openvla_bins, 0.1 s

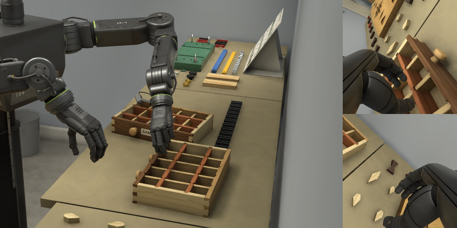R -187 85 1109, -4 92 38, 97 12 -21, 39, tips 13 14 104, 18 65 106, 3 65 105, -10 65 103, -23 67 91. L -21 96 1403, 26 92 28, 22 -34 91, 27, tips 12 -19 104, 20 -59 105, 5 -59 106, -8 -34 54, -18 -33 49. Base. Camera 720, 4 -93 -38

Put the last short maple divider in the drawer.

128 128 128 128 128 128 122 128 128 128 128 128 128 128 128 128 128 128 128 128 128 128 131 118 136 127 114 127 86 128 128 128 128 128 128 128 128 128 128 128 129 128 128 129 128 128 128
